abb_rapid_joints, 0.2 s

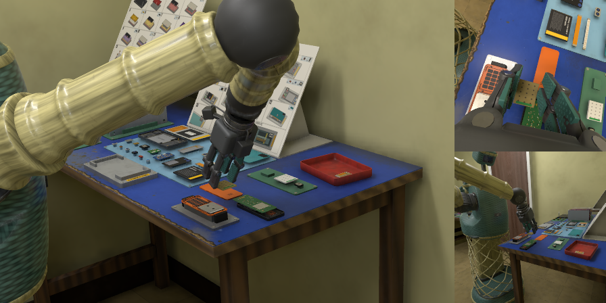R joints 122 35 54 121 129 40 -46, 576 26 71, -14 48 -87, 96 27 0, 37. Torso joints 511. Base. Camera 60 -1441 645, 32 89 -32, 93 -36 -6
MoveAbsJ [121.8,34.8,54.2,121.4,129.0,40.1,-45.9], vmax, fine, tool0;
g_MoveTo 37.1;
Set_torso [511.2];
Set_base [0.0,0.0,0.0];

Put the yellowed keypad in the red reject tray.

MoveAbsJ [118.7,32.8,56.3,113.4,131.6,43.5,-50.1], vmax, fine, tool0;
g_MoveTo 32.5;
Set_base [-0.1,0.0,0.0];
